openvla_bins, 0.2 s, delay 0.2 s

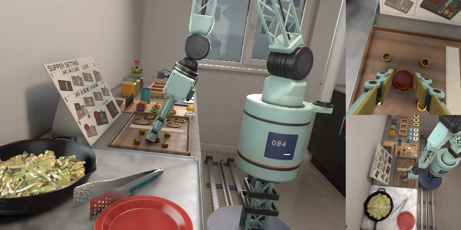R -68 62 976, -45 85 27, 6 -28 96, 50. Base. Camera 385, 9 -96 -28

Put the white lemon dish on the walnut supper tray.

128 125 127 128 128 128 88 128 128 128
